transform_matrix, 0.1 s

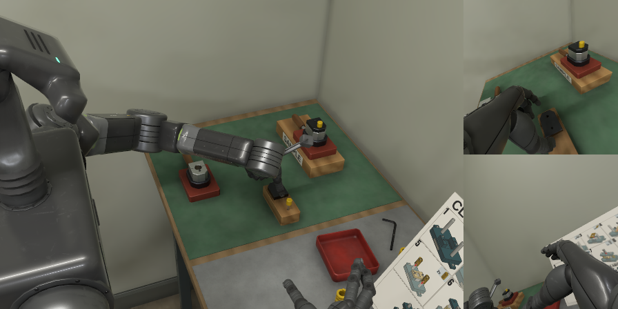R 396 -124 279, 33 93 -13, 89 -27 36, 96, tips 15 -12 123, 21 106 124, 4 106 125, -13 107 122, -28 104 102. L 507 311 72, 31 0 -95, 0 -100 0, 45, tips 15 -6 124, 15 -89 125, 6 -43 74, -10 -40 66, -21 -39 60. Base. Camera 86 -552 955, 26 72 -64, 94 -33 0
right matrix: -0.301 0.893 0.335 0.396 0.241 -0.269 0.933 -0.124 0.923 0.361 -0.135 0.279; gripper: 0.096; thumb: 0.015 -0.012 0.123; index: 0.021 0.106 0.124; middle: 0.004 0.106 0.125; ring: -0.013 0.107 0.122; little: -0.028 0.104 0.102
left matrix: 0.950 -0.003 0.311 0.507 -0.004 -1.000 0.001 0.311 0.311 -0.003 -0.950 0.072; gripper: 0.045; thumb: 0.015 -0.006 0.124; index: 0.015 -0.089 0.125; middle: 0.006 -0.043 0.074; ring: -0.010 -0.040 0.066; little: -0.021 -0.039 0.060
base: 0.000 0.000 0.000

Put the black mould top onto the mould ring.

right matrix: -0.300 0.893 0.335 0.395 0.241 -0.269 0.933 -0.124 0.923 0.360 -0.135 0.279
left matrix: 0.950 -0.003 0.311 0.509 -0.004 -1.000 0.003 0.311 0.311 -0.004 -0.950 0.065; index: 0.015 -0.088 0.125; middle: 0.006 -0.044 0.075
